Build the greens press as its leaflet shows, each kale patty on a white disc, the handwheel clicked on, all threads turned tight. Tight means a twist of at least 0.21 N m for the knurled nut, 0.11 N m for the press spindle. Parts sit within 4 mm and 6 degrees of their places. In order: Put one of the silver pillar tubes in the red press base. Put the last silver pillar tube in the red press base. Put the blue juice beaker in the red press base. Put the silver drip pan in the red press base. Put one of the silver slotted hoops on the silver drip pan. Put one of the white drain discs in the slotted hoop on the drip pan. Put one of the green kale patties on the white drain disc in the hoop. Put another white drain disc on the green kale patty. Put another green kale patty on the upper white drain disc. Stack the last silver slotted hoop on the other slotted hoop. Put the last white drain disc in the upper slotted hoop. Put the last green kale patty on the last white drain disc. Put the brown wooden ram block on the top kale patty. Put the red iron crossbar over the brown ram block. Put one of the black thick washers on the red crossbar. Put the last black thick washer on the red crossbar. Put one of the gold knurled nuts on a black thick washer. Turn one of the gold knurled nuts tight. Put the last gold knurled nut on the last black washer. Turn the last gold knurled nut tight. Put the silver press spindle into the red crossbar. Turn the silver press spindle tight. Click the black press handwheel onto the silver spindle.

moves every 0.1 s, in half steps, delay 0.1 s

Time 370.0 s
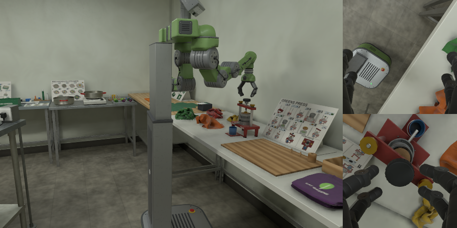C512 R637554688501600500416500555062t519461646i518539646m482539646r482462646e590510629 L484577768500600500567500574126t518574647i518426647m482426647r482574647e511541700

R458464457t500494500
R456476453i500502500m500503500
R461486458
R470492469
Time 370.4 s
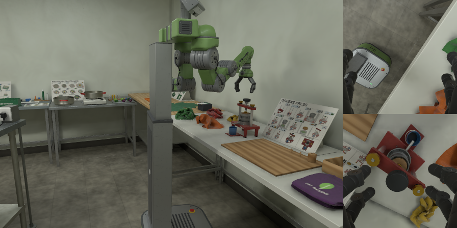C512 R630547680501600501416500555080t519452646i518548646m482547647r482453646e585508622 L484577768500600500567500574126t518574647i518426647m482426647r482574647e511541700

R481496480
R491498489
hold
hold
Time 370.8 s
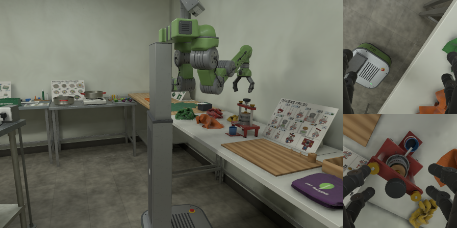C512 R627546677500600500416500555080t519452647i518548646m482548647r482453646e581508619 L485577768500600500567500574126t518574647i518426647m482426647r482574647e511541700

hold
hold
hold
hold
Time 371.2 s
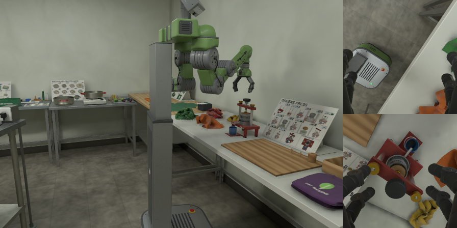C512 R627546677500600500416500555080t519452647i518548646m482548647r482453646e581508619 L485577768500600500567500574126t518574647i518426647m482426647r482574647e511541700

R498500496
hold
R498498496
hold
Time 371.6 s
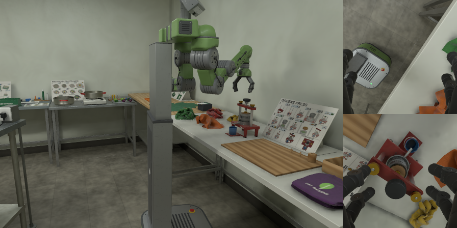C512 R627546677500600500416500555080t519452647i518548646m482548647r482453646e581508619 L485577768500600500567500574126t518574647i518426647m482426647r482574647e511541700

hold
hold
hold
hold
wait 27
done
